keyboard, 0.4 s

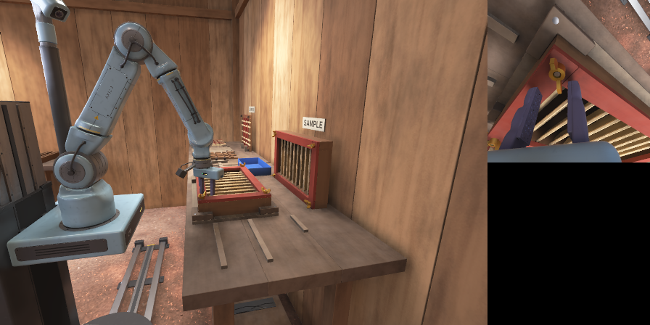R -146 290 788, 0 100 0, -90 0 43, 33. Base. Camera 391, 0 23 97, 100 0 0

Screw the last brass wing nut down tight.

> a7 f8 s15 x7
